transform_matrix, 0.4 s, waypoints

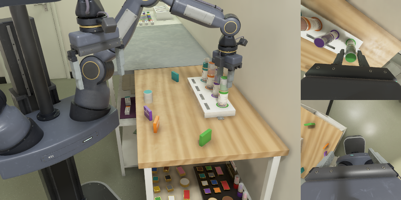R 373 56 309, 0 0 -100, 0 -100 0, 110. L 398 570 129, 0 1 -100, 98 -19 0, 41. Base. Camera 925 -224 564, -69 54 -48, 64 76 -5
right matrix: 1.000 0.000 -0.002 0.373 0.000 -1.000 -0.002 0.056 -0.002 0.002 -1.000 0.309; gripper: 0.110
left matrix: 0.192 0.981 -0.001 0.398 0.981 -0.192 0.006 0.570 0.006 -0.002 -1.000 0.129; gripper: 0.041
base: 0.000 0.000 0.000

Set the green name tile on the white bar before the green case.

right matrix: 1.000 0.000 -0.001 0.373 0.000 -1.000 -0.001 0.056 -0.001 0.001 -1.000 0.309
left matrix: 0.192 0.981 0.001 0.397 0.981 -0.192 0.003 0.570 0.003 0.000 -1.000 0.130; gripper: 0.049
